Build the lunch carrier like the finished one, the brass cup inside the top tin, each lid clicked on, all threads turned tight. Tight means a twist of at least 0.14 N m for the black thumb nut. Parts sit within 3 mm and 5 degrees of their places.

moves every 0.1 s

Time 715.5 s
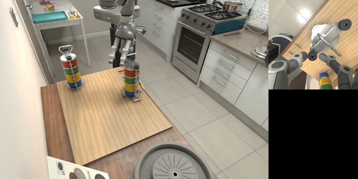C540 R495611459500600500466500406030t500472676i530625657m500525678r470624657e462500543

R499500500500470500500t500501500m500499500
R500500500500487500500t500505498i500498502m500494498r500498502
R500500500500510500500t500510497i500494505m500486496r500493506
R500500500500535500500t500514495i500493506m500480493r500493506
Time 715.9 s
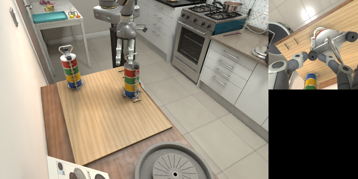C540 R495611459500600500485500401022t500475675i530623659m500520676r470622659e461501542

R500499500500550500500t500513496i500492506r500492506
R500499501500553500500t500514496i500492506m500483494r500492506
R500499501500554500500i500492506r500492506
R500499500500554500500i500492505r500492505
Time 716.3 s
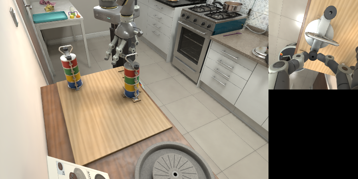C540 R495611459500600500419500441020t500477675i530613666m500520677r470612667e467499544

R500499500500553500500i500492505m500482493r500492505
R499499500500553500500i500492505r500492505
R499500500500554500500i500492505r500492505
R500499500500554500500
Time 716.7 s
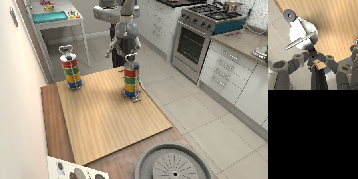C540 R495611459500600500402500519020t500477675i530603673m500520677r470603673e473499546

R500499500500541500500t500506498i500499500m500491497r500499500
R500500500500518500500t500499500i500504497m500499500r500504497
R500500500500492500500t500498500i500505497m500501500r500505497
R499500500500466500500t500497500m500502500
